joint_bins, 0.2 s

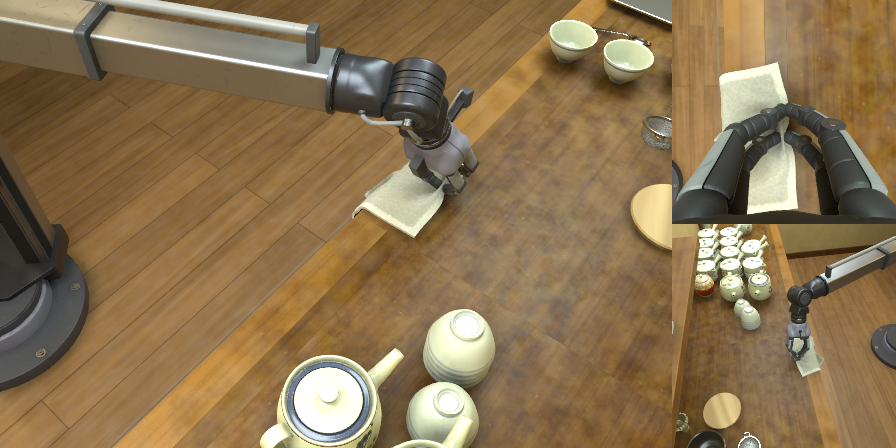R joints -70 297 297 21 -75 22, 352 1101 32, -24 36 -90, 70 70 10, 0, tips 18 -2 147, 18 7 148, -18 6 147, -18 -11 147. Torso joints 784. Camera 1017 854 791, -61 6 -79, 9 100 1

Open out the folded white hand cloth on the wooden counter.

128 133 133 123 136 125 0 128 128 128 128 128 128 128 128 128 128 128 128 128
